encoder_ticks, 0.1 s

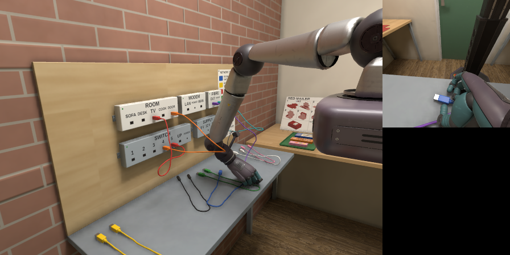R joints 20 92 5 61 141 -67 35, 428 -260 825, -3 -57 -82, -97 20 -11, 17, tips 17 24 107, 17 69 108, 6 43 74, -10 40 66, -22 39 59. Torso joints 908. Base. Camera 80 569 1278, 61 -76 -24, -79 -62 -4
2279,3095,2100,2740,3653,1290,2442,17,17,24,107,17,69,108,6,43,74,-10,40,66,-22,39,59,908,0,0,2048

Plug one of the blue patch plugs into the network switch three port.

2280,3087,2097,2771,3649,1306,2454,17,15,24,108,17,69,108,6,43,74,-10,40,66,-21,39,59,908,0,0,2048
